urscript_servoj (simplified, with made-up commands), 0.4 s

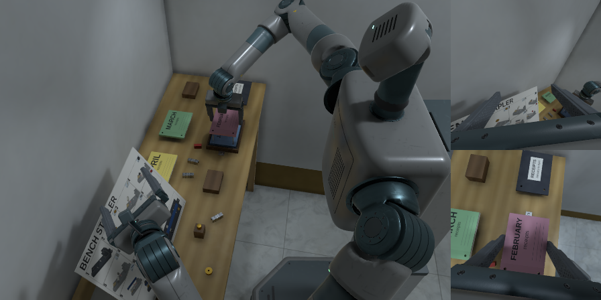R joints 53 79 -84 120 -122 82 -33, 395 -533 92, -5 -28 -96, -99 17 0, 104. L joints 37 30 -28 120 -113 58 18, 634 31 386, 46 -84 -30, -72 -55 43, 128. Torso joints 828. Base. Camera 369 611 1203, 2 -66 -75, -100 -2 -1
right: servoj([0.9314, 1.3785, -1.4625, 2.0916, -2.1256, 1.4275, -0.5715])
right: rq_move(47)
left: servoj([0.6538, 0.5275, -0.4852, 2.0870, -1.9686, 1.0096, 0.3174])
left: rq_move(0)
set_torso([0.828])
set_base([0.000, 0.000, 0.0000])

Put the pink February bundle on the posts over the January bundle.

right: servoj([0.9029, 1.3568, -1.4757, 2.0609, -2.1540, 1.3954, -0.5623])
right: rq_move(56)
set_base([0.000, 0.000, 0.0004])
